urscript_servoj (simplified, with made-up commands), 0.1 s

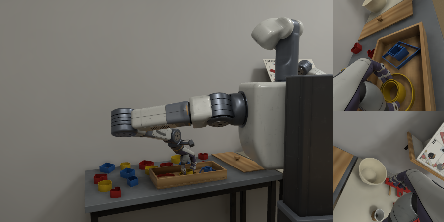R joints 76 54 -44 109 -115 99 -139, 556 -285 1141, 0 0 -100, 100 0 0, 96, tips 15 -12 123, 21 106 124, 4 106 125, -13 107 122, -28 104 102. L joints 60 77 -85 117 76 -35 -5, 452 277 842, 0 0 -100, -70 71 0, 43, tips 15 -16 124, 23 -74 125, 7 -74 126, -10 -42 56, -22 -42 51. Torso joints 687. Base. Camera -766 446 1281, 99 -5 -11, -6 -100 -3
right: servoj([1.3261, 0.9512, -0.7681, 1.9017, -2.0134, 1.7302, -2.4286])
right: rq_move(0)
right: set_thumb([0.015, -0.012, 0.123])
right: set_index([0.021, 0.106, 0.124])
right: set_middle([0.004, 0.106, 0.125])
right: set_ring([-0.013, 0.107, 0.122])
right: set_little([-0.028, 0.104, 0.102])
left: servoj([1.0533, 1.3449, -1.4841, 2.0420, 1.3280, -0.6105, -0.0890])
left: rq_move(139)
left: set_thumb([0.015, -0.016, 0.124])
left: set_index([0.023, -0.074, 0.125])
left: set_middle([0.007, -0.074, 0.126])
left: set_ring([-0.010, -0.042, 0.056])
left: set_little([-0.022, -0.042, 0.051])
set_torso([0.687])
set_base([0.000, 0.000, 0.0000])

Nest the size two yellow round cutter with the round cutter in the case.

left: servoj([1.0506, 1.3426, -1.4852, 2.0394, 1.3243, -0.6077, -0.0875])
left: rq_move(176)
left: set_little([-0.021, -0.041, 0.051])
set_base([0.000, 0.000, -0.0001])
